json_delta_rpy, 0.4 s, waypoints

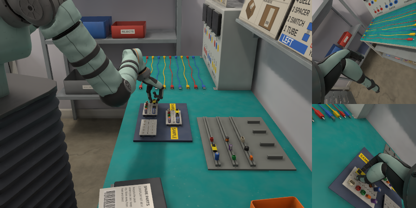R 477 -325 38, 1 10 -99, 35 -93 -9, 4, tips 13 26 105, 13 49 106, 5 37 61. L 554 83 256, 0 0 -100, -100 0 0, 81, tips 13 10 103, 18 -89 104, 3 -89 105. Base. Camera -493 -743 511, 84 35 -42, 38 -92 -2

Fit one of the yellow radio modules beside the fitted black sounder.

{"right": {"position": {"x": 0.3, "y": 0.8, "z": -0.9}, "rotation": {"roll": 1.3, "pitch": 0.3, "yaw": 0.1}, "grip": 0.02, "thumb": {"thumb_x": 0.0, "thumb_y": 1.7, "thumb_z": -0.3}, "index": {"index_x": 0.0, "index_y": -1.6, "index_z": -0.4}, "middle": {"middle_x": -0.1, "middle_y": -0.2, "middle_z": 0.4}}, "left": {"position": {"x": 0.3, "y": 0.0, "z": -0.2}}, "base": {"forward": 0.1, "left": 0.0, "turn_left": 0.0}}
